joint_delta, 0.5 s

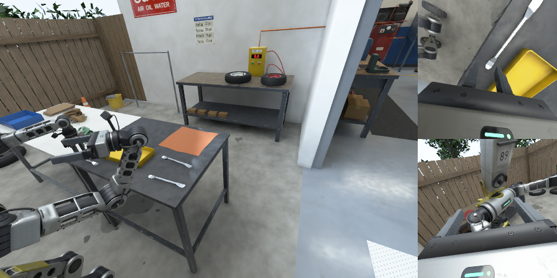R joints 61 13 28 95 -25 115 12, 263 -279 424, -68 73 9, 72 69 -9, 110. L joints 90 35 -84 74 88 -96 -37, 542 214 117, 0 0 -100, 97 25 0, 34. Torso joints 339. Base. Camera 24 -849 701, 78 32 -54, 34 -94 -7

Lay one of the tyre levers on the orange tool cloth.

R461732227398283486161491 L482495488349486531171500 B500500500
